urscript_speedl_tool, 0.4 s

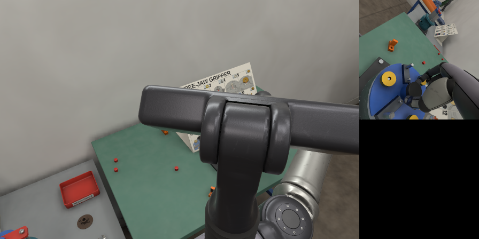R 185 744 733, 1 100 2, -96 1 -27, 18, tips 13 18 105, 13 59 105, 5 38 52, -9 36 47. Base. Camera 1721, -3 64 77, 100 5 0

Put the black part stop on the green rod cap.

speedl(in_tool([0.000, 0.000, 0.000, 0.00, 0.00, 0.00]), a=5)
rq_move(170)
set_thumb([0.000, -0.032, 0.003])
set_index([-0.001, 0.031, 0.003])
set_middle([0.000, -0.001, 0.005])
set_ring([-0.001, 0.000, 0.005])
set_base([0.000, 0.000, 0.000])
